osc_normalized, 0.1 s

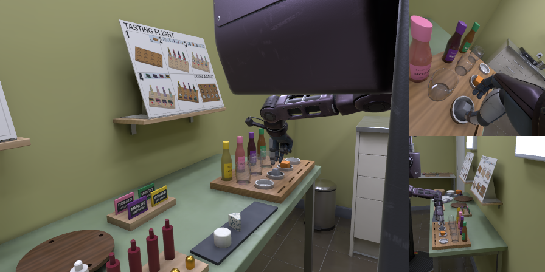R 520 -397 932, 3 7 -100, 44 -90 -5, 35, tips 13 15 105, 20 63 105, 6 63 105, -9 34 51, -18 34 46. Base. Camera -114 217 1178, 87 -47 -18, -48 -87 -4

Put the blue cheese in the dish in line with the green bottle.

[-0.004, -0.002, 0.039, 0.000, 0.000, 0.000, 0.13, 0.000, 0.000, 0.000, 0.000, 0.000, 0.000, 0.000, 0.000, 0.000, 0.000, -0.005, 0.010, 0.000, 0.000, 0.000, 0.000, 0.000, 0.000]
